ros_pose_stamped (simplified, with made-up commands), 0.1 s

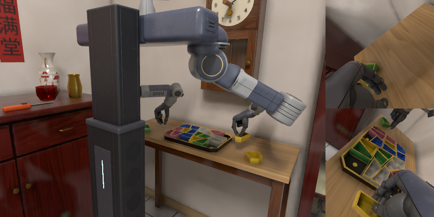R 519 -193 83, 0 0 -100, 4 100 0, 0, tips 15 40 124, 24 54 125, 6 54 125, -9 41 57, -21 40 52. L 478 270 66, 2 -5 -100, 6 -100 5, 12, tips 15 -33 125, 24 -60 125, 7 -60 126, -10 -40 65, -22 -40 58. Base. Camera -551 -532 452, 77 60 -22, 62 -79 1
right_pose: {position: {x: 0.5187, y: -0.1927, z: 0.0830}, orientation: {x: 0.020, y: 1.000, z: -0.002, w: 0.002}}
right_gripper: {position: 0.0000}
right_thumb: {thumb_x: 0.0151, thumb_y: 0.0401, thumb_z: 0.1243}
right_index: {index_x: 0.0238, index_y: 0.0540, index_z: 0.1255}
right_middle: {middle_x: 0.0057, middle_y: 0.0540, middle_z: 0.1251}
right_ring: {ring_x: -0.0095, ring_y: 0.0412, ring_z: 0.0570}
right_little: {little_x: -0.0211, little_y: 0.0400, little_z: 0.0520}
left_pose: {position: {x: 0.4779, y: 0.2695, z: 0.0660}, orientation: {x: 0.999, y: 0.031, z: 0.007, w: 0.027}}
left_gripper: {position: 0.0121}
left_thumb: {thumb_x: 0.0145, thumb_y: -0.0333, thumb_z: 0.1246}
left_index: {index_x: 0.0239, index_y: -0.0604, index_z: 0.1255}
left_middle: {middle_x: 0.0068, middle_y: -0.0604, middle_z: 0.1257}
left_ring: {ring_x: -0.0097, ring_y: -0.0402, ring_z: 0.0652}
left_little: {little_x: -0.0217, little_y: -0.0396, little_z: 0.0582}
base: {forward: 0.0000, left: 0.0000, turn_left: 0.000}

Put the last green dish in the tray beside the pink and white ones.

right_pose: {position: {x: 0.4965, y: -0.1443, z: 0.0834}, orientation: {x: -0.118, y: 0.993, z: -0.005, w: 0.002}}
right_thumb: {thumb_x: 0.0162, thumb_y: 0.0541, thumb_z: 0.1188}
right_index: {index_x: 0.0223, index_y: 0.0476, index_z: 0.1231}
right_middle: {middle_x: 0.0053, middle_y: 0.0480, middle_z: 0.1219}
right_ring: {ring_x: -0.0100, ring_y: 0.0417, ring_z: 0.0565}
right_little: {little_x: -0.0211, little_y: 0.0410, little_z: 0.0512}
left_pose: {position: {x: 0.4557, y: 0.3162, z: 0.0656}, orientation: {x: 0.999, y: 0.049, z: 0.003, w: 0.017}}
left_gripper: {position: 0.0118}
left_thumb: {thumb_x: 0.0146, thumb_y: -0.0333, thumb_z: 0.1247}
left_index: {index_x: 0.0243, index_y: -0.0605, index_z: 0.1254}
left_middle: {middle_x: 0.0069, middle_y: -0.0611, middle_z: 0.1254}
left_ring: {ring_x: -0.0097, ring_y: -0.0403, ring_z: 0.0655}
left_little: {little_x: -0.0216, little_y: -0.0395, little_z: 0.0595}
base: {forward: 0.0000, left: -0.0001, turn_left: 0.000}
